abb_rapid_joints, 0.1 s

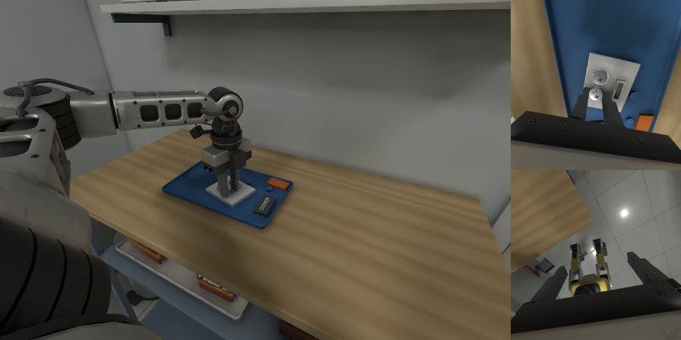R joints 154 35 -111 102 -37 100 -118, 312 -137 1167, 0 0 -100, 0 -100 0, 110. L joints 117 79 -121 97 -86 86 -71, 399 448 881, -1 0 -100, 100 4 -1, 25. Torso joints 335. Base. Head 45 32. Camera 104 63 1231, 60 60 -52, 71 -71 0
T_ROB_R: MoveAbsJ [153.7,35.4,-110.7,102.3,-37.2,99.6,-118.3], vmax, fine, tool0;
T_ROB_R: g_MoveTo 110.0;
T_ROB_L: MoveAbsJ [117.0,79.2,-120.9,97.4,-85.6,85.6,-70.9], vmax, fine, tool0;
T_ROB_L: g_MoveTo 24.7;
Set_torso [334.8];
Set_base [0.0,0.0,0.0];
Set_head [45.0,31.6];

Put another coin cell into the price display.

T_ROB_L: g_MoveTo 38.2;
Set_head [44.8,31.5];
